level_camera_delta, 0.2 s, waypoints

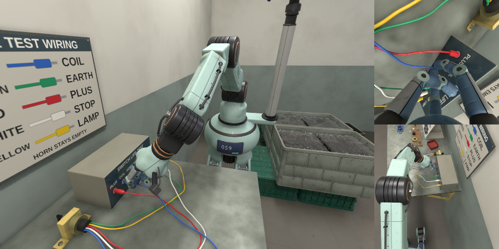R -159 356 428, -59 79 16, -76 -61 22, 13, tips 0 28 101, 8 -2 145, -7 -2 144. Base. Camera 1204, -1 38 93, 100 2 0

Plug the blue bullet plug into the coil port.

R487498504500500500499t500500499i489510496m510511497
